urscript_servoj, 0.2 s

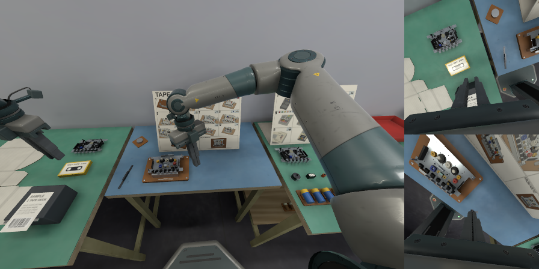R joints 101 11 -105 105 -68 85 55, 454 -3 88, -25 -17 -95, 57 -82 0, 1. L joints 113 80 -102 115 -82 98 22, 464 496 169, 0 0 -100, -22 -98 0, 18. Torso joints 630. Base. Camera 137 -3 559, 71 -5 -70, -7 -100 0
servoj([1.7677, 0.1858, -1.8344, 1.8292, -1.1856, 1.4777, 0.9535]) # right
rq_move(254) # right
servoj([1.9702, 1.4008, -1.7808, 2.0038, -1.4346, 1.7102, 0.3832]) # left
rq_move(219) # left
set_torso([0.630])
set_base([0.000, 0.000, 0.0000])

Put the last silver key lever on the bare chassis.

servoj([1.7487, -0.0167, -1.7941, 1.7055, -1.2312, 1.5556, 0.6733]) # right
rq_move(255) # right
servoj([1.9708, 1.4010, -1.7803, 2.0045, -1.4335, 1.7101, 0.3837]) # left
set_base([0.000, 0.000, -0.0001])
